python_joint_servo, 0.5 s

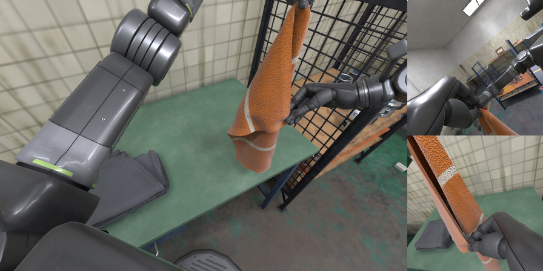R joints 71 42 -57 92 115 -68 25, 445 -61 1178, -55 58 -60, 77 63 -11, 0, tips 15 43 126, 21 53 126, 5 50 126, -13 47 122, -28 49 109. L joints 100 3 -35 32 124 -109 -58, 469 -3 1404, -29 -50 -82, 41 71 -58, 0, tips 13 -41 124, 22 -52 126, 3 -48 126, -12 -47 122, -27 -48 109. Torso joints 390. Base. Head 20 49. Camera 67 26 1480, 62 23 -75, 34 -94 0
right.servo_j([1.238, 0.734, -0.997, 1.614, 2.013, -1.184, 0.438])
right.gripper.move(0.000)
right.move_thumb(0.015, 0.043, 0.126)
right.move_index(0.021, 0.053, 0.126)
right.move_middle(0.005, 0.050, 0.126)
right.move_ring(-0.013, 0.047, 0.122)
right.move_little(-0.028, 0.049, 0.109)
left.servo_j([1.740, 0.054, -0.611, 0.562, 2.171, -1.911, -1.016])
left.gripper.move(0.000)
left.move_thumb(0.013, -0.041, 0.124)
left.move_index(0.022, -0.052, 0.126)
left.move_middle(0.003, -0.048, 0.126)
left.move_ring(-0.012, -0.047, 0.122)
left.move_little(-0.027, -0.048, 0.109)
torso.move(0.390)
base.move(0.000, 0.000, 0.000)
head.move(0.350, 0.851)

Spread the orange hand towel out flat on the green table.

right.servo_j([1.297, 0.744, -1.022, 1.689, 1.929, -1.149, 0.565])
right.move_thumb(0.021, 0.087, 0.101)
right.move_index(0.019, 0.030, 0.115)
right.move_middle(0.005, 0.037, 0.119)
left.servo_j([1.699, 0.151, -0.651, 0.717, 2.206, -1.825, -0.932])
left.move_thumb(0.021, -0.078, 0.102)
left.move_index(0.018, -0.026, 0.114)
left.move_middle(0.006, -0.037, 0.119)
head.move(0.347, 0.848)
